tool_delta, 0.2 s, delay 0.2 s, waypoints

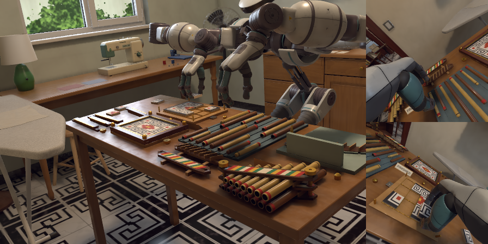R 14 388 1608, 0 100 0, -77 0 -64, 45, tips 21 25 154, 30 90 155, 5 91 155. L 139 289 1093, 0 100 0, 83 0 56, 58, tips 22 -19 153, 30 -97 155, 6 -97 155. Base. Camera 1265, -3 31 95, 99 10 0

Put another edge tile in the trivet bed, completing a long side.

R563506518500500497486t501511499i500493499m500496499 L500500500500501500499t500500500i500500500m500500500 B500500500
